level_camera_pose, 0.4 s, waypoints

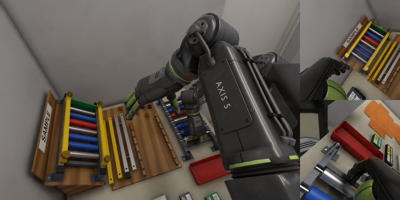R 190 738 484, -4 99 13, 31 14 -94, 29, tips 15 24 124, 24 68 125, 6 69 126, -10 41 59, -22 40 54. L -9 322 292, 0 100 0, 99 0 -13, 96, tips 15 12 123, 21 -106 124, 4 -106 125, -13 -107 122, -28 -104 102. Base. Camera 782, -5 70 72, 100 6 0
R547684371496599513531514406029t500500500i500500500m500500500r500500500l500500500 L498581323500600500599500487096t500500500i500500500m500500500r500500500l500500500 B500500500

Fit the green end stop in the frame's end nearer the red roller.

R544676374499599513515513402029i501501500r500499506l500499506 L498580323500600500599500487096
